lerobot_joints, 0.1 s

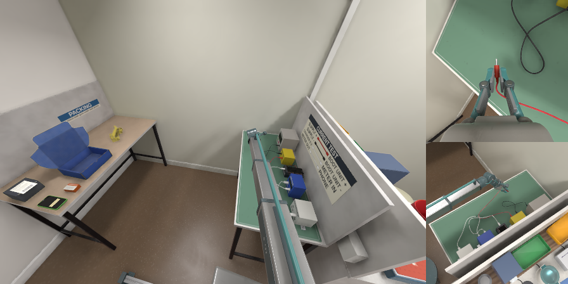R joints -11 84 220 218 -24 -56 72, 1050 111 87, 53 -24 -81, -71 -64 -28, 10. Torso joints 676. Base. Camera 37 195 877, 74 23 -63, 29 -96 0
{"j1.pos": -10.6, "j2.pos": 84.0, "j3.pos": 220.5, "j4.pos": 218.4, "j5.pos": -23.6, "j6.pos": -55.7, "j7.pos": 71.9, "grip.pos": 10, "t1.pos": 675.5, "forward.pos": 0.0, "left.pos": 0.0, "turn_left.pos": 0.0}

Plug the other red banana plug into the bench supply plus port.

{"j1.pos": -8.9, "j2.pos": 84.0, "j3.pos": 245.7, "j4.pos": 243.7, "j5.pos": -26.8, "j6.pos": -55.9, "j7.pos": 83.2, "grip.pos": 0, "t1.pos": 675.5, "forward.pos": 0.0, "left.pos": 0.0, "turn_left.pos": 0.0}
